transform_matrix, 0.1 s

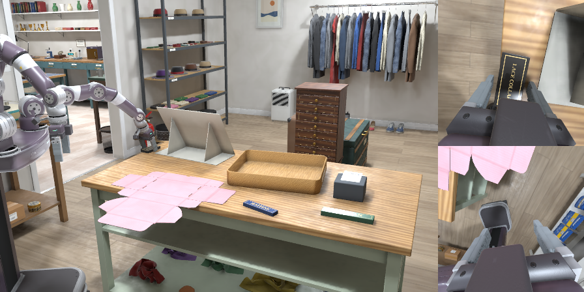R 317 -265 1027, 0 0 -100, 0 -100 0, 94. L 572 511 796, 19 24 -95, 80 -61 1, 73. Base. Camera 806 -1828 1514, 7 95 -30, 100 -8 -2
right matrix: 1.000 0.000 -0.002 0.317 0.000 -1.000 0.000 -0.265 -0.002 0.000 -1.000 1.027; gripper: 0.094
left matrix: 0.575 0.795 0.194 0.572 0.757 -0.606 0.243 0.511 0.311 0.007 -0.951 0.796; gripper: 0.073
base: 0.000 0.000 0.000

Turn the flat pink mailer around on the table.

right matrix: 1.000 0.000 -0.001 0.316 0.000 -1.000 0.001 -0.266 -0.001 -0.001 -1.000 1.027
left matrix: 0.575 0.795 0.193 0.570 0.757 -0.606 0.243 0.507 0.311 0.007 -0.950 0.811
